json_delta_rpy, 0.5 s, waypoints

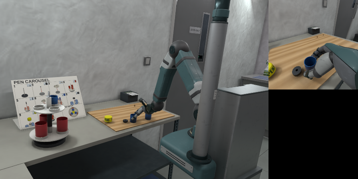R 606 7 47, 51 49 -71, 69 -72 0, 54, tips 15 9 125, 21 78 125, 4 79 126. Camera -502 788 564, 80 -55 -24, -55 -83 7

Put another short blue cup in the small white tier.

{"arm": {"position": {"x": -0.4, "y": 0.0, "z": 0.3}, "rotation": {"roll": 0.0, "pitch": 0.0, "yaw": -0.1}, "grip": 0.39, "thumb": {"thumb_x": 0.0, "thumb_y": 7.5, "thumb_z": 0.0}, "index": {"index_x": 0.0, "index_y": -9.7, "index_z": 0.0}, "middle": {"middle_x": 0.0, "middle_y": -11.6, "middle_z": 0.0}}}
